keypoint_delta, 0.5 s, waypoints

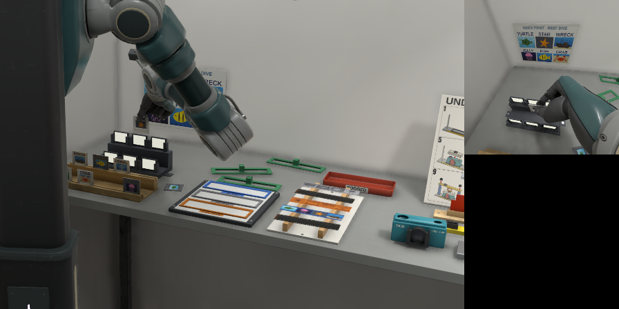R -229 490 1791, -54 80 27, 50 4 87, 0, tips 15 38 124, 17 50 125, 6 45 63, -10 43 56, -22 41 51. Base. Camera 651, 1 31 95, 100 -4 0

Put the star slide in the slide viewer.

R491509548498500498502500505t502513495i501494497m500500500r500500500l500500500 B500500500
